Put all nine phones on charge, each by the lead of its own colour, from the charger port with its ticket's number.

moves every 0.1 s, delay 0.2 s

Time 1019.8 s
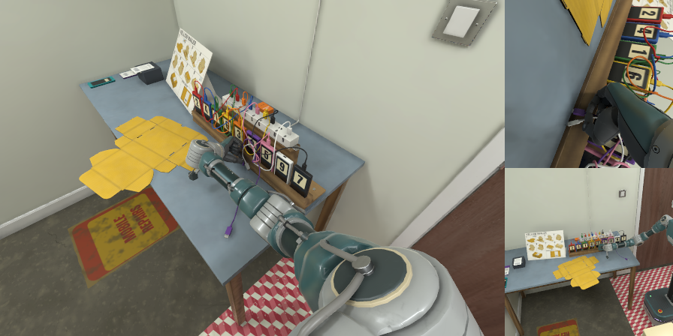C546 R493650409581557513478509597000t517538606i520550606m506544567r490541559l479540553e516614319 E459546

Rt500497500i497514504m500500503r500500502l500500503
Ri497514504r500500502l500500502
Ri497515504r500500502
R504498502501501498500i497515505
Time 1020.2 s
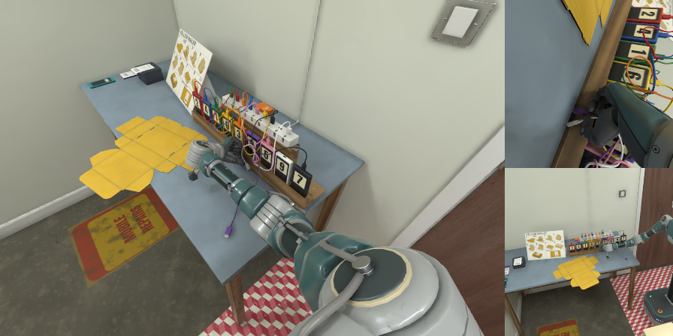C546 R493650409581557514477509597003t517531607i519556605m507544574r490540564l478539559e516614319 E459546

R504498503502500494500i497515505
R504498503502500491500i497515505
R504498503503501489500i496515505
R505498503503501491500
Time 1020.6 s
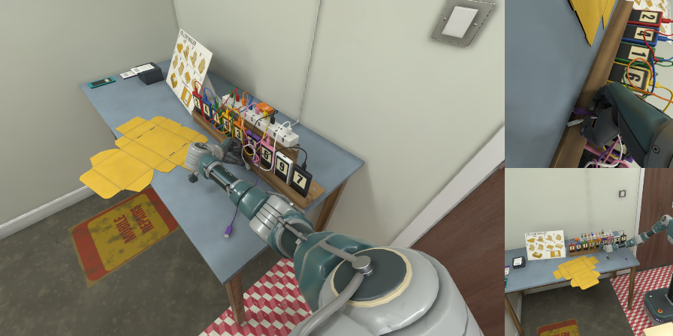C546 R493650409584551516476509597005t518531607i518560606m507544574r490540566l478539560e515614319 E459546

R505498504502501495500
Ri497513505
hold
hold
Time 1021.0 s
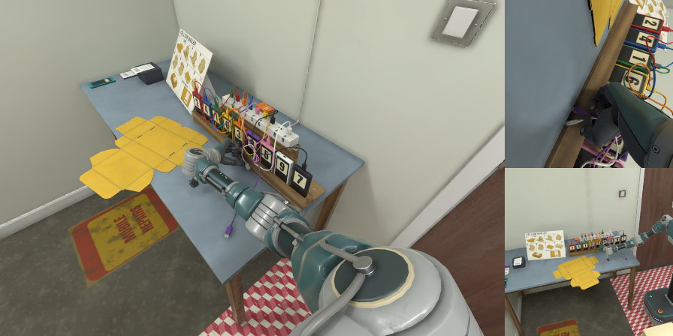C546 R492650409588544518476509597006t518531607i518562608m507544574r490540566l478539560e514613319 E459546

R506498505501502497500i499504501
R507498506501502494500t500503499i500499499m500500499l501500499
R510498506t501507497i501496498m500500497r500500497l501500497
R514498505501502498500t501509496i501495498m500500497
Rt500507497i500497500m500500497r500500497l501500497
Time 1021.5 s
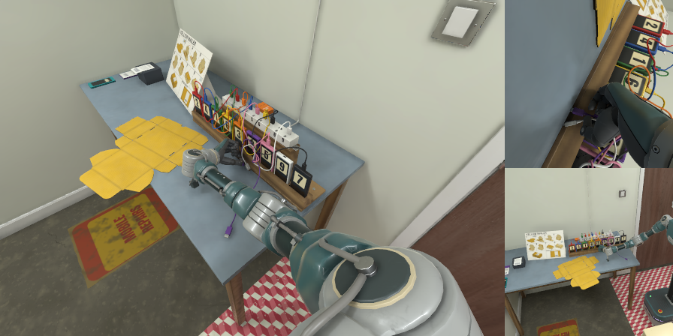C546 R493650410590539519476510597001t518534606i519557604m507544573r490540565l479539559e512612319 E459546

Rt500505498m500500497r500500497l501500497
Rt499494503i498508505m500499503r500500502l500500503
Ri498509505r499501504
Ri497511507
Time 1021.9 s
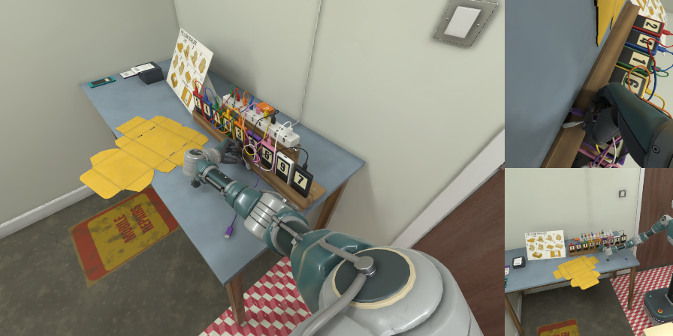C546 R493650411590539519476509597000t518540603i520553602m507544569r491540561l480539555e513613319 E459546

Ri497511507m500501502r500500502
Ri497512507
Ri497513507
Ri496514507
